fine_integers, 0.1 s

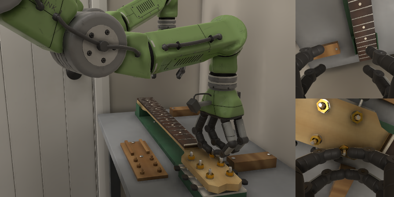R 476 -34 914, 0 0 -100, -38 93 0, 7, tips 18 -12 131, 18 11 131, -18 6 129, -18 -6 129. L 482 412 1015, 0 0 -100, -97 26 0, 66, tips 19 41 146, 18 -41 146, -18 -41 146, -18 41 146. Base. Camera 159 -706 1222, 22 94 -24, 97 -23 0
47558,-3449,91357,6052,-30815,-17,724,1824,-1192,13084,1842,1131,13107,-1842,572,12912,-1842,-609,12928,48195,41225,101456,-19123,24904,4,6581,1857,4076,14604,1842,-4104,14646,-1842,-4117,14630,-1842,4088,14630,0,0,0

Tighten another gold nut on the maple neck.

47647,-3672,91298,4425,-31124,6,0,1822,-291,12587,1842,-267,12310,-1842,-276,12367,-1842,390,12330,48208,41238,101445,-19127,24910,0,6645,1857,4093,14605,1842,-4183,14649,-1842,-4204,14632,-1842,4176,14633,17,11,2
